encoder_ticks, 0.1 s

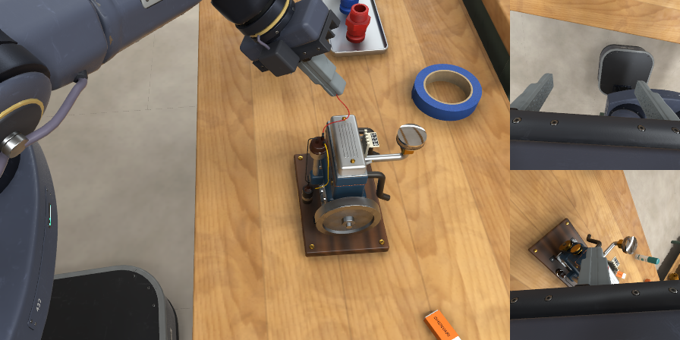R joints -34 59 14 66 -70 66 13, 606 94 189, 61 -19 -77, 64 -46 62, 0. L joints -6 -1 -4 88 -20 94 1, 367 314 347, 0 0 -100, 0 -100 0, 110. Torso joints 481. Camera 462 -334 652, 4 56 -83, 99 -14 -4
1661,2714,2211,2800,1253,2800,2191,0,1980,2037,2007,3044,1819,3117,2060,110,481

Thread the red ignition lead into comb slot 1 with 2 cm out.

1697,2714,2223,2763,1281,2789,2318,0,1980,2037,2007,3045,1819,3117,2060,110,481
